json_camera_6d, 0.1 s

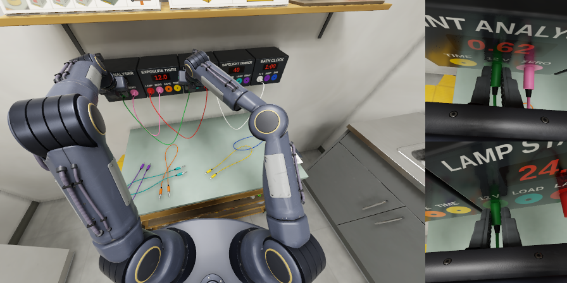R -117 -268 699, -29 -2 96, 96 -2 29, 12. L -416 -220 661, -14 3 99, 98 -16 14, 12. Base. Head 0 50. Camera 740, 0 -64 -77
{"right": {"position": [-0.117, -0.268, 0.699], "rotation": [-0.016, -0.999, -0.029, 0.956, -0.023, 0.292], "gripper": 0.012}, "left": {"position": [-0.416, -0.220, 0.661], "rotation": [-0.166, -0.986, 0.005, 0.977, -0.163, 0.141], "gripper": 0.012}, "base": [0.000, 0.000, 0.000], "head": [0.000, 0.871]}

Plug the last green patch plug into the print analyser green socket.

{"right": {"position": [-0.117, -0.267, 0.698], "rotation": [-0.016, -0.999, -0.028, 0.956, -0.024, 0.291], "gripper": 0.030}, "left": {"position": [-0.415, -0.220, 0.661], "rotation": [-0.160, -0.987, 0.007, 0.978, -0.157, 0.134], "gripper": 0.030}, "base": [0.000, 0.000, 0.001], "head": [0.000, 0.871]}
